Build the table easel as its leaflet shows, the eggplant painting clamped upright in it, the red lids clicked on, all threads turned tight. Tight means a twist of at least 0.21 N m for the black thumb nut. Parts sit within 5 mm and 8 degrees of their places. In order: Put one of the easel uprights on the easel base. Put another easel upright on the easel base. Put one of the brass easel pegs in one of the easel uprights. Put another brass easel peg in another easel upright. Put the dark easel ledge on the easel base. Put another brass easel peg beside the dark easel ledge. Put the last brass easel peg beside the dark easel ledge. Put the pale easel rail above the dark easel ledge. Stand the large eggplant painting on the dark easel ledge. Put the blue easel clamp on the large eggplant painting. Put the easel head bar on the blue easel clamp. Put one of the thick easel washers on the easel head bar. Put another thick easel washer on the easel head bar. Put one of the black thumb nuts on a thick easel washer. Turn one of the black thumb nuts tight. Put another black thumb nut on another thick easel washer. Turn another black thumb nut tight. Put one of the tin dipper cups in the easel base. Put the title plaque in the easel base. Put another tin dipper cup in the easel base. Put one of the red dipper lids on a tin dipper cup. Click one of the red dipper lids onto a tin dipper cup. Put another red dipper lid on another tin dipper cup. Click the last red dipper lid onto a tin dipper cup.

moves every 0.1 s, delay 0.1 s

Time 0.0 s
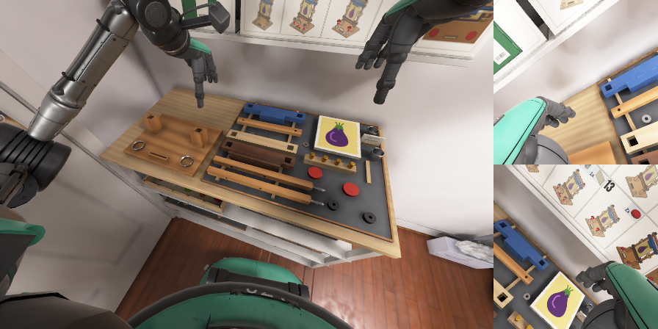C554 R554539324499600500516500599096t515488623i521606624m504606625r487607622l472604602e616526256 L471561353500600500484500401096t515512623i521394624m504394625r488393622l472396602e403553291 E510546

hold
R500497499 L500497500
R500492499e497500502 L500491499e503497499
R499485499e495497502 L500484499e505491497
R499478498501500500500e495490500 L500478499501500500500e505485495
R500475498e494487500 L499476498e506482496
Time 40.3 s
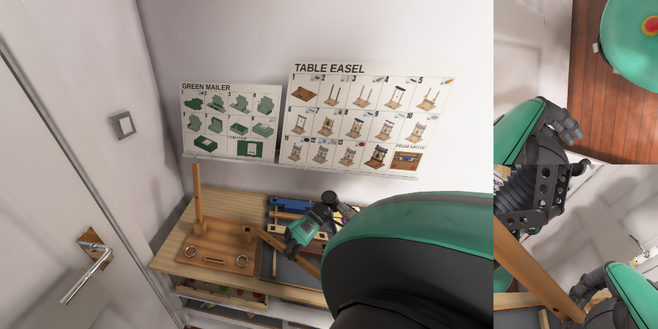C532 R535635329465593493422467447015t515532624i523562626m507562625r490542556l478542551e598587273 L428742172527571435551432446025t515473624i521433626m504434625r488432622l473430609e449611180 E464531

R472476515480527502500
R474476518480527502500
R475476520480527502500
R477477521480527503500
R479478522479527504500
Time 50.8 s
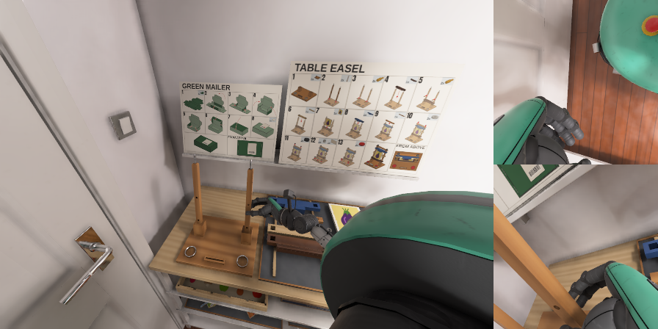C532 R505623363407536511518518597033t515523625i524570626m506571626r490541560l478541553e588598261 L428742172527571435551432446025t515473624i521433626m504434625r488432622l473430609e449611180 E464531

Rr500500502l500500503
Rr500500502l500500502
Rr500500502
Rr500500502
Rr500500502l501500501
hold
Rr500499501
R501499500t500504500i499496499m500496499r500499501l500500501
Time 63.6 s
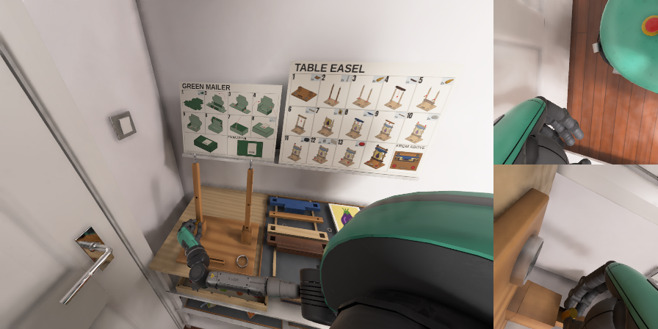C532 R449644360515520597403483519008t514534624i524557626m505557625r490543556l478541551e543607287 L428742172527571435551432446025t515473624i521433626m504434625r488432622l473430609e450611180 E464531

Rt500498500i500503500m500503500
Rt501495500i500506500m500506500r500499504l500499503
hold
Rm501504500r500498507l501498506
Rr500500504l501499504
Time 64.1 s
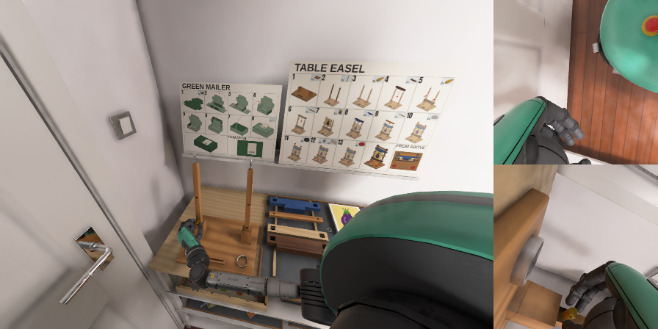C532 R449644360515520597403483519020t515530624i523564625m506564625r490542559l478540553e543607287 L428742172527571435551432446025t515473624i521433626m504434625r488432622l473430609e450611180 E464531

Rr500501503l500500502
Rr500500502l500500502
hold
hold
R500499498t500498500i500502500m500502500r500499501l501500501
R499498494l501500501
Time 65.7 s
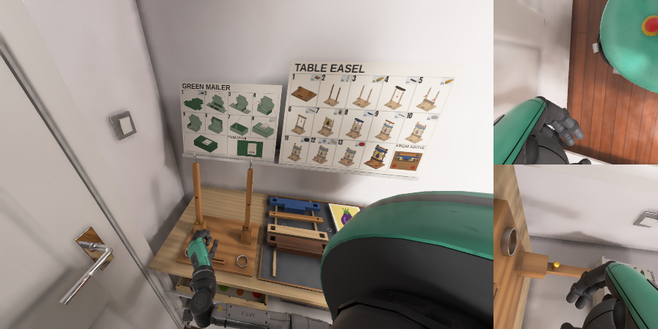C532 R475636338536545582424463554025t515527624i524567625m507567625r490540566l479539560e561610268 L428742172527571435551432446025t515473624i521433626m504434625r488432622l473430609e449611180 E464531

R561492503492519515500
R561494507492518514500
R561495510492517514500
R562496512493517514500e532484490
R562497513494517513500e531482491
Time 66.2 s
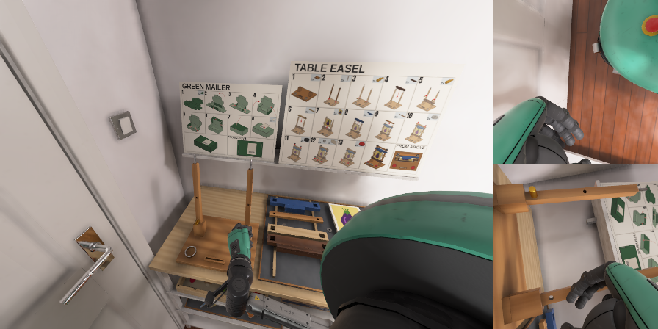C532 R508634340544568559458457580025t515527624i524567625m507567625r490540566l479539560e579603260 L428742172527571435551432446025t515473624i521433626m504434625r488432622l473430609e449611180 E464531

R561498514494516513500
R561499515493516513500
R562500515493516513500
R562501514494517513500
R562502513494517513500e516484485
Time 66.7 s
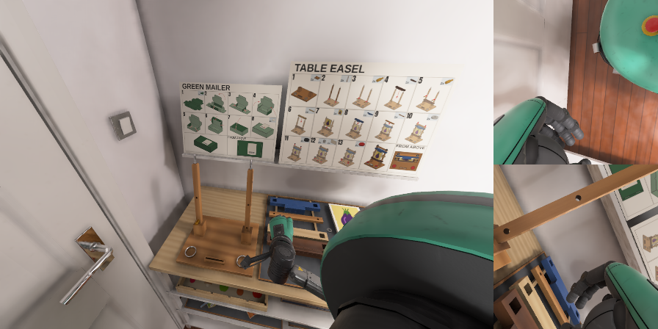C532 R541634346539584537494462592025t515527624i524567625m507567625r490540566l479539560e592593253 L428742172527571435551432446025t515473624i521433626m504434625r488432622l473430609e449611181 E464531

R563503513494517513500e513485487
R563503512495517513500e509488488
R563505510495517513500e506491489
R563507508494517513500e505493492
R563507505494518513500e504494495
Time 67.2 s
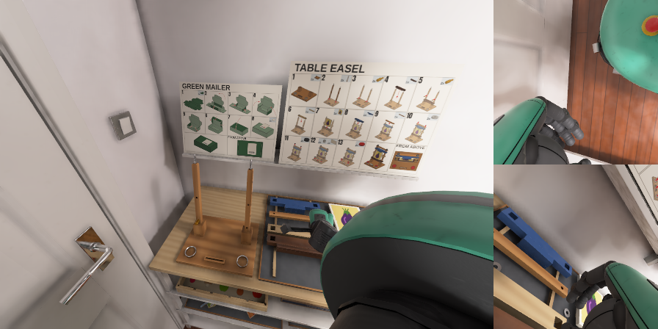C532 R574637352524596516532476592025t515527624i524567625m507567625r490540566l479539560e598587246 L428742172527571435551432446025t515473624i521433626m504434625r488432622l473430609e450611180 E464531

R561508503494518512500e504495499
R557511501495517512500e503497502
R551513500496516511500
R540512499496513508500
R528511499497509506500
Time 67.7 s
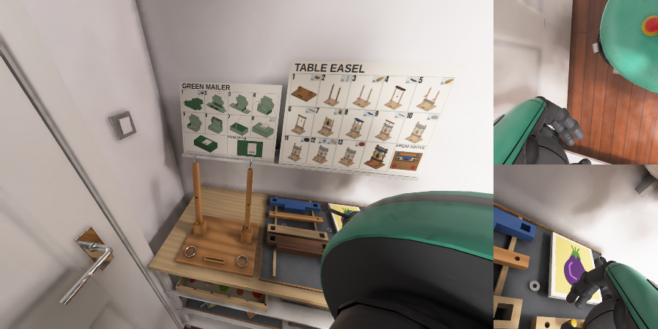C532 R604643352504600502562496578025t515527624i524567625m507567625r490540566l479539560e599585247 L428742172527571435551432446025t515473624i521433626m504434625r488432622l473430609e449611180 E464531

R516509499499505503500
R507506499500502501500
R502503499
hold
hold
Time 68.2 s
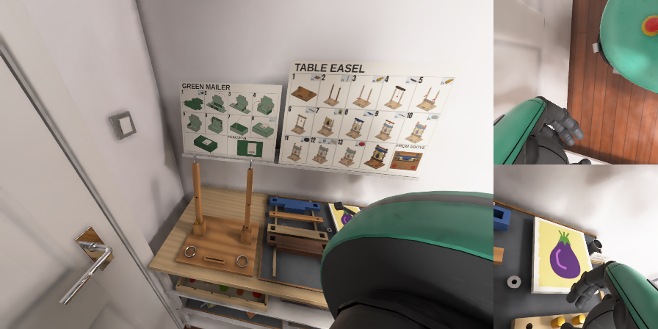C532 R610647351499600500567500574025t515527624i524567625m507567625r490540566l479539560e599586248 L428742172527571435551432446025t515473624i521433626m504434625r488432622l473430609e450611180 E464531

hold
R499505499
R499512498
R499517498500501500500
R499518498
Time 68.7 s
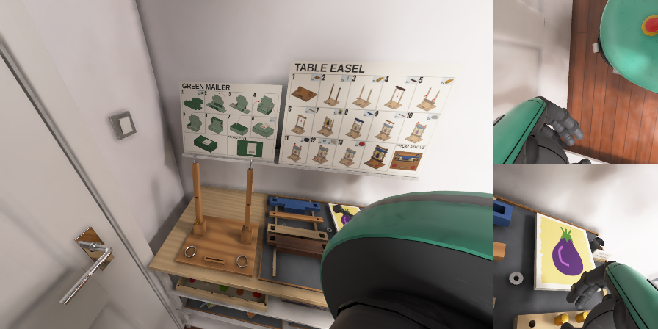C532 R610651351500600500567500574025t515527624i524567625m507567625r490540566l479539560e597588248 L428742172527571435551432446025t515473624i521433626m504434625r488432622l473430609e450611180 E464531

R500514498
R500508499e500500502
hold
hold
hold
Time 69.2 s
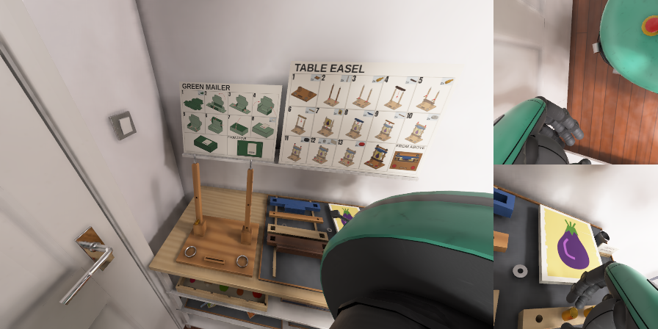C532 R610655350500600500568500574025t515527624i524567625m507567625r490540566l479539560e597588248 L428742172527571435551432446025t515473624i521433626m504434625r488432622l473430609e449611180 E464531

Rt500504500i500495500m500495500
hold
R500500500i500494500m500495500
Rt500503500i500494500m500495500
Rt500503500i500494500m500495500
Rt500503500i500494500m500495500
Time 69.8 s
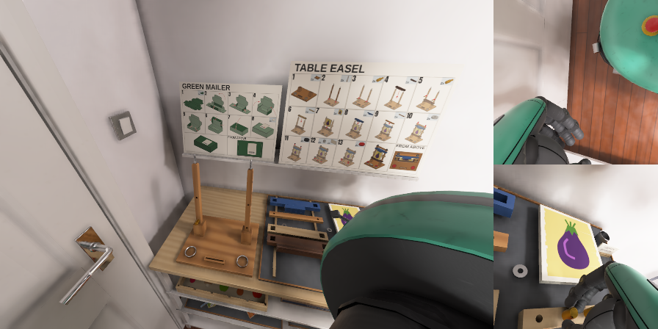C532 R610655350500600500568500574011t515533624i524558626m507559625r490540566l479539560e597588248 L428742172527571435551432446025t515473624i521433626m504434625r488432622l473430609e449611180 E464531

Rt500503501i500494500m500495500
Rt500499500i500498500m500499500
Rt501506498i499497498m500497498r500500499l500500499
Rt501513495i498495497m499495497r500500497l500500497
Rt502517494i498493497m499493496l501500497
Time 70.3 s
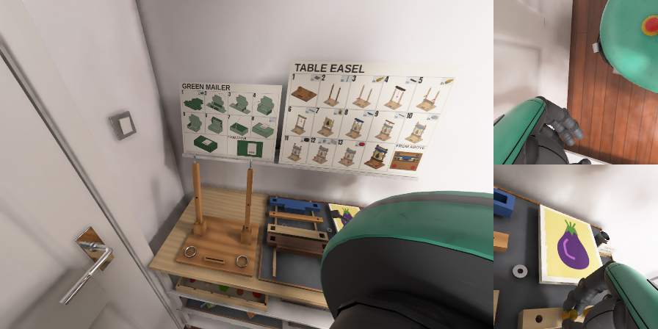C532 R610655350500600500568500574007t515534624i524555625m506556625r490540565l478539559e597588248 L428742172527571435551432446025t515473624i521433626m504434625r488432622l473430609e449611180 E464531

Rr500500497
Rt501515495i499491497m500492497r500500497l501501498
Rl501500498
Rr500500497l500500498
Rm499492496r500500497l500500498
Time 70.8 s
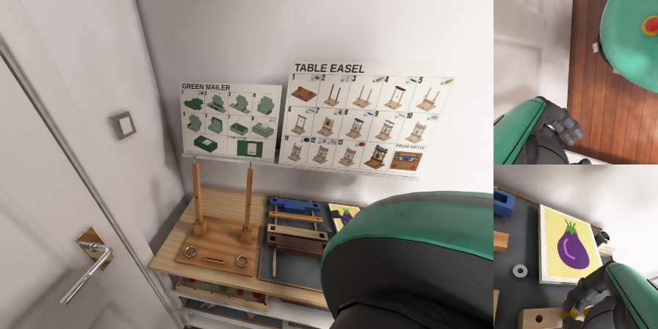C532 R610655350500600500568500574005t516536623i525554625m506556625r490540561l479540555e597588248 L428742172527571435551432446025t515473624i521433626m504434625r488432622l473430609e449611180 E464531

hold
R499498500i497493497r500501497l500501498
R499496500
R498491500500499499500
R494486501500498497500t500514495r499501499l500501499
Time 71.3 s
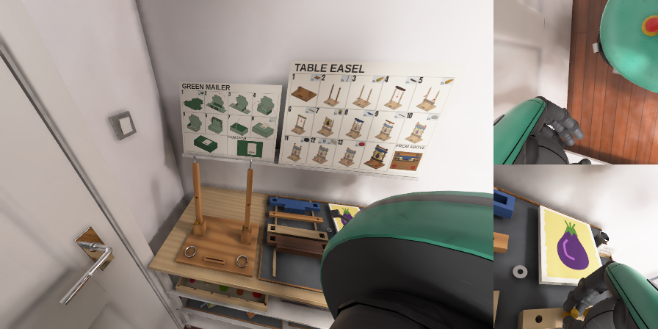C532 R609654350500600500567500574004t516536623i523554625m505556625r490541557l479541552e597588248 L428742172527571435551432446025t515473624i521433626m504434625r488432622l473430609e449611180 E464531

R486482502502494495500
R475479503504489492500
R464479503505485487500m500491496r500502499
R454482503507481483500e500498493
R448486502508477481500
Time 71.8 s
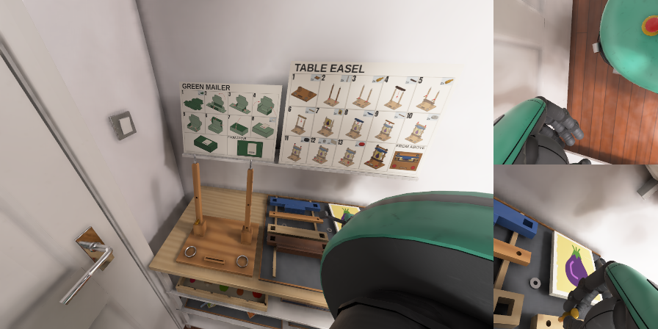C532 R595643352519598510547482586004t515536623i523554625m505557625r490543556l478542551e597587244 L428742172527571435551432446025t515473624i521433626m504434625r488432622l473430609e449611180 E464531

R444490500509476480500
R441494498509475479500e494505496
R440497495509475479500e495505499
R440499493510475479500e495505501
R440501491510476479500e495506503
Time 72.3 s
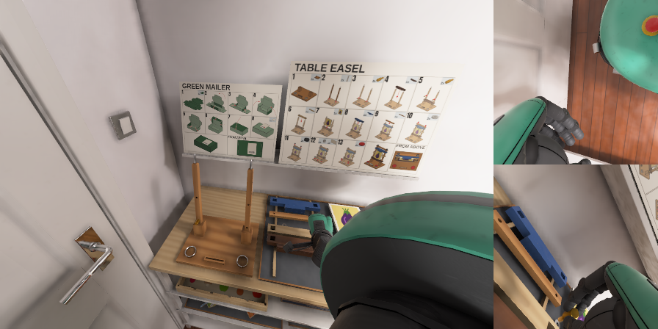C532 R564640352544580541493458590004t515536623i523554625m505557625r490543556l478542551e594589243 L428742172527571435551432446025t515473624i521433626m504434625r488432622l473430609e450611180 E464531

R441503490510476479500e495507507
R441505489511475479500e496508511
R442506487511475478500e496508515
R442506487510475478500
R443505488510475479500
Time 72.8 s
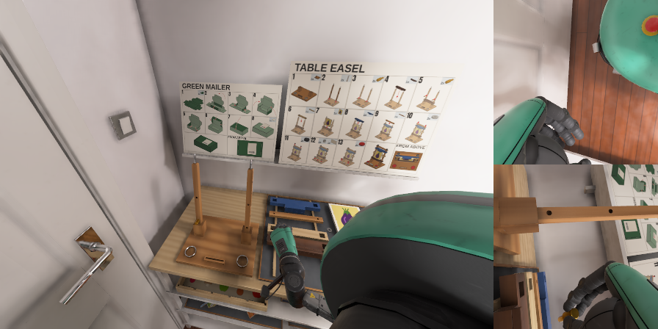C532 R532641346544550575438457565004t515536623i523554625m505557625r490543556l478542551e591594249 L428742172527571435551432446025t515473624i521433626m504434625r488432622l473430609e449611180 E464531

R444504488510476479500
R448503490510477480500
R453503494509479481500
R463503498507482484500
R474502502505487489500t499513495
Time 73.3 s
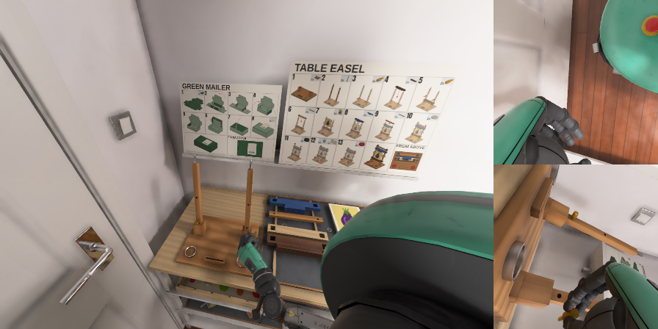C532 R504641342522523595407477527004t515536623i523554625m505557625r490543556l478541551e587598259 L428742172527571435551432446025t515473624i521433626m504434625r488432622l473430609e449611180 E464531

R485502504503492493500
R493501505501495496500
R498501504
hold
hold
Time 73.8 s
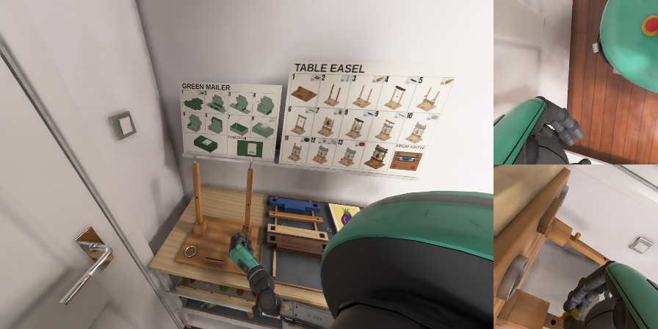C532 R499642344516519597403483519004t515536623i523553625m505557625r490543556l478542551e586599262 L428742172527571435551432446025t515473624i521433626m504434625r488432622l473430609e449611180 E464531

hold
R501500501
R501501502501499500500
R502502503502498500500
R503502503
R503502504501499501500
R502501504
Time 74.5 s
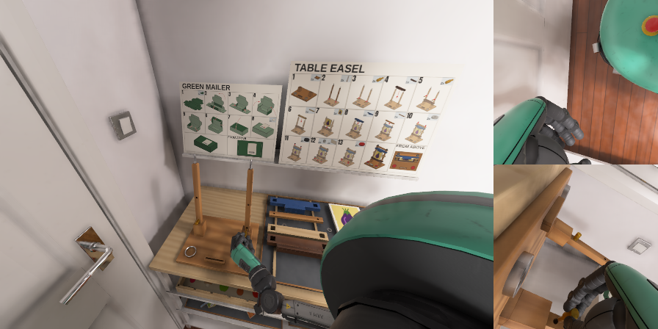C532 R500643345514517598403483517004t515536623i523553625m505557625r490543556l478541551e587598264 L428742172527571435551432446025t515473624i521433626m504434625r488432622l473430609e449611180 E464531

R501501503
Rt500513496m500490495
R500500501
hold
hold
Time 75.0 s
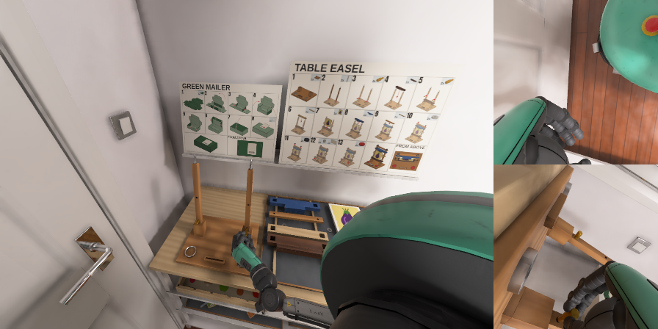C532 R500643346513517598403482516004t515536624i523553625m505556625r490543556l478542551e587598265 L428742172527571435551432446025t515473624i521433626m504434625r488432622l473430609e449611180 E464531

hold
hold
R499500500501500499500
R499501501501501499500
R500501503
R501501505
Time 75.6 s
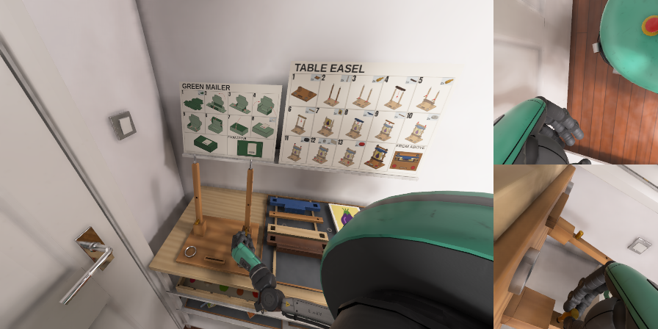C532 R500643347514516598403483517004t515536624i523553625m505556625r490543556l478542551e586599265 L428742172527571435551432446025t515473624i521433626m504434625r488432622l473430609e449611180 E464531

R501501507
R501501508
R501501508
R501501507
R501501505
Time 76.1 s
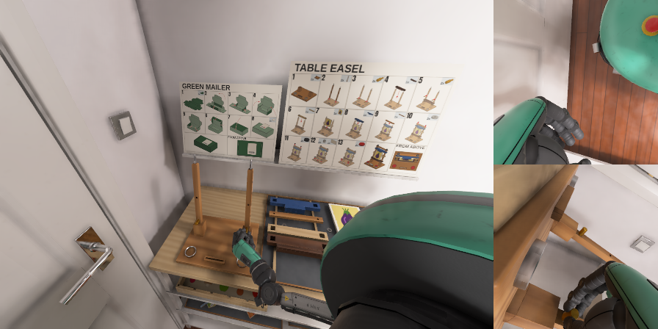C532 R501644351514516598403483517004t514536624i523553625m505556625r490543556l478541551e586599267 L428742172527571435551432446025t515473624i521433626m504434625r488432622l473430609e449611180 E464531

R501500503
hold
R500500500
hold
Rt500510496i499496498m500492496
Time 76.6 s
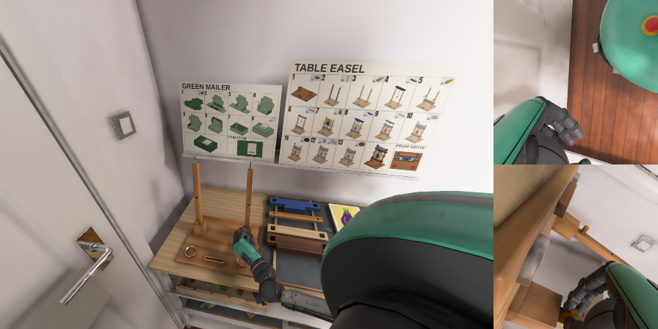C532 R501644351514516598403483517004t514536624i523553625m505556625r490543556l478542551e586599267 L428742172527571435551432446025t515473624i521433626m504434625r488432622l473430609e449611180 E464531

Rt500504499i500498500m500497499
Rt500499500i500501500m500501500
Rt500499500i500501500
Rt500498500i500502500m500502500
Rt500498500i500502500m500502500
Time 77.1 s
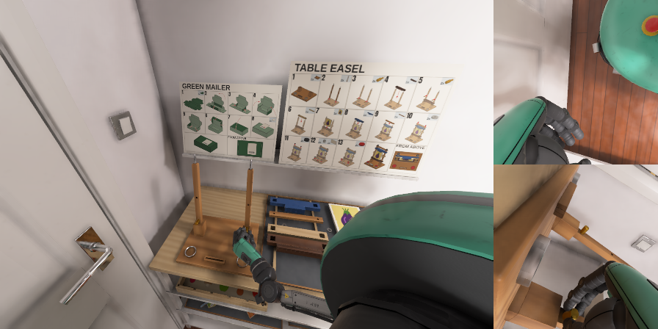C532 R501644351514516598403483517009t514533624i524555625m505558625r490543556l478541551e586599267 L428742172527571435551432446025t515473624i521433626m504434625r488432622l473430609e449611180 E464531

Rt500494500i500508500m500507500r500499501l500499501
Ri500509500r500500503l500499504
Rt501497500i500507500r500499504l500499503
Rm501501500r500497505l501498503
Rr500498505l501498503
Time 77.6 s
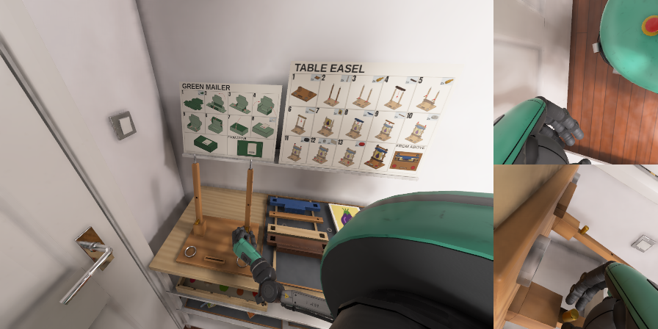C532 R501644351514516598403483517022t515528624i524564625m506565625r490541560l478540555e586599267 L428742172527571435551432446025t515473624i521433626m504434625r488432622l473430609e449611180 E464531

Rr500499505l501499503
hold
Rr500500502l500500502
hold
Rt500497501i500504500m500504500r500500501
R500499498t500491501i500510500m500509500
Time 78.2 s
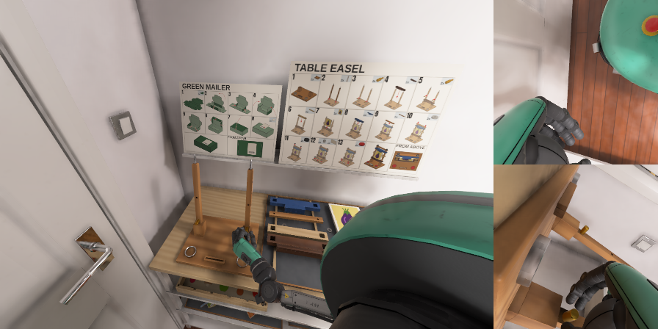C532 R501644351514516598403483517023t515528624i524565625m506566625r490540566l478538559e586599267 L428742172527571435551432446025t515473624i521433626m504434625r488432622l473430609e449611180 E464531

R499499494t500486500i500514500m500514500
R499498489500501501500t500483500i500517500m500517500
R501497485499502501500t500484500i500515500m500516500
R507495482496504504500i500510500
R513493481493506508500
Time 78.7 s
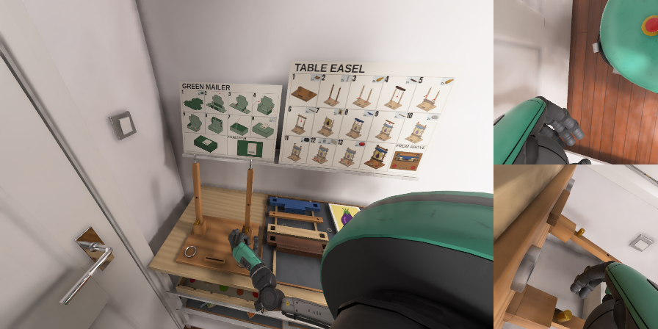C532 R502643345517519597404480520067t515506625i524588625m507588626r490540566l478538559e587598263 L428742172527571435551432446025t515473624i521433626m504434625r488432622l473430609e449611180 E464531

R521493483489510512500
R527493488486514515500
R532493494483517517500
R534494499482519519500
R533496503482520520500
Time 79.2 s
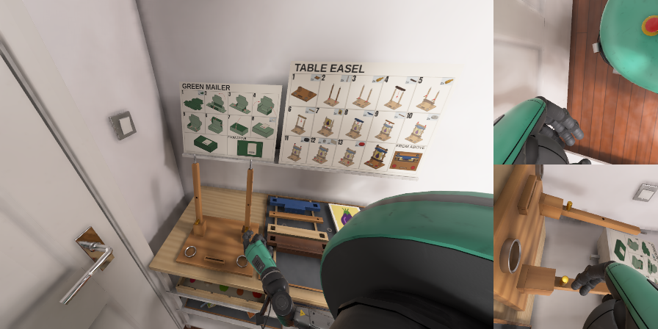C532 R518641339530551581422465552070t515504625i524589625m507590625r490540566l478538559e593592251 L428742172527571435551432446025t515473624i521433626m504434625r488432622l473430609e449611180 E464531

R531497506482521519500
R530498509482521519500e500497491
R530499511482521519500e501498497
R530501511482522519500e500500499
R530502511482522518500
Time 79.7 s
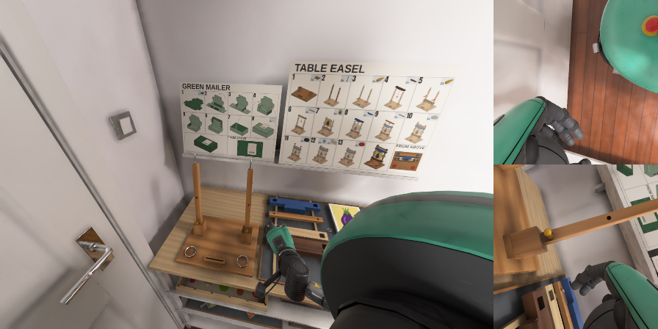C532 R534641342530584544463467587070t515504625i524589625m507590625r490540566l478538559e594590246 L428742172527571435551432446025t515473624i521433626m504434625r488432622l473430609e449611180 E464531

R530501512482522519500
R530502511483522519500
R529505509484520517500
R527507508486518515500
R522508506489514512500e501500506
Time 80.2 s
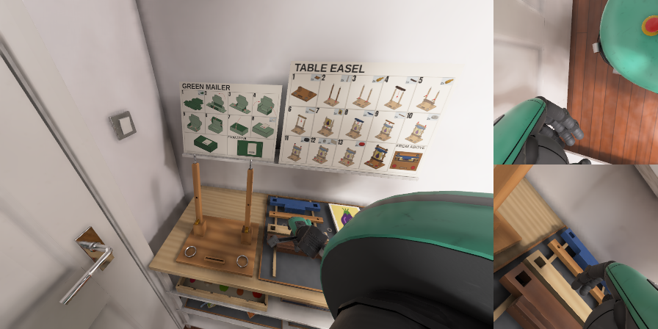C532 R549644346509599508507491599070t515504625i524589625m507590625r490540566l478538559e593592248 L428742172527571435551432446025t515473624i521433626m504434625r488432622l473430609e449611180 E464531

R516508504493510509500
R510506502496506505500
R504505500
R501503500
R500501500500500500500
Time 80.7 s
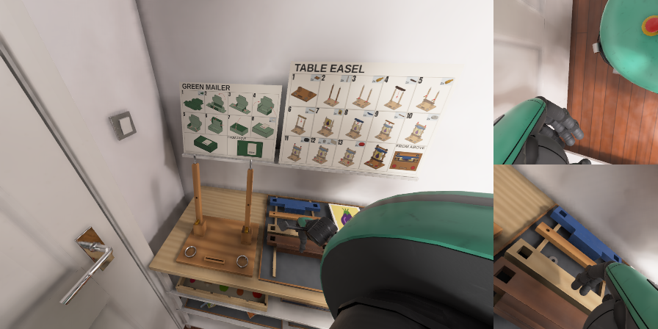C532 R554647347500600500518500598070t515504625i524589625m507590625r490540566l478538559e593592249 L428742172527571435551432446025t515473624i521433626m504434625r488432622l473430609e449611181 E464531

hold
hold
R500510498
R500519496
R500518497
R499513498
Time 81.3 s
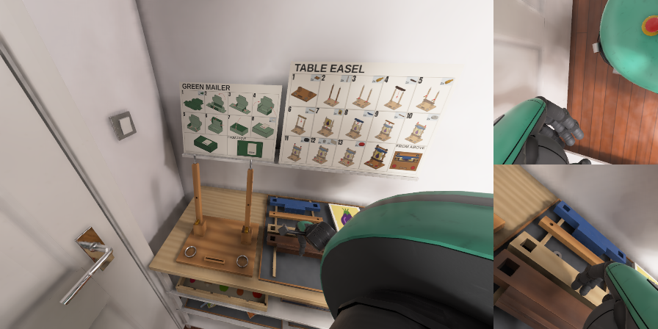C532 R554653346500600500518500598070t515504625i524589625m507590625r490540566l478538559e592593248 L428742172527571435551432446025t515473624i521433626m504434625r488432622l473430609e449611181 E464531

R500509498
R499505496
R499502492
R498502490m500499500
R498501490
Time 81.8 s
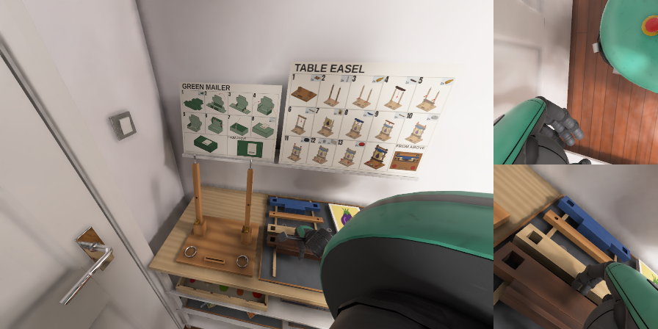C532 R554656343500600500518500598071t515504625i524590625m507590625r490540566l478538559e591593245 L428742172527571435551432446025t515473624i521433626m504434625r488432622l473430609e449611181 E464531

R498501491
R499501494i500498500m500498500
hold
hold
Ri500500501m499500500
